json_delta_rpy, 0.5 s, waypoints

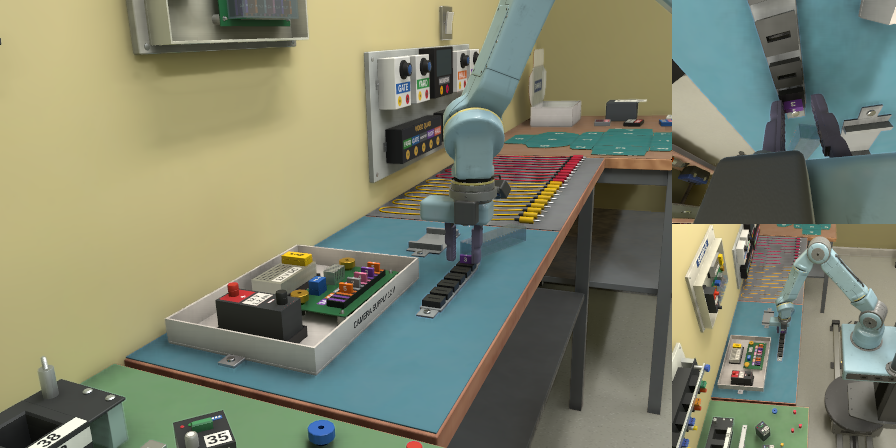R 491 -44 24, 0 0 -100, 100 0 0, 28. Base. Camera 230 855 342, 47 -84 -27, -88 -47 -6

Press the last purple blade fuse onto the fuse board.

{"arm": {"position": {"x": 0.3, "y": 0.5, "z": -0.3}, "grip": 0.00}}
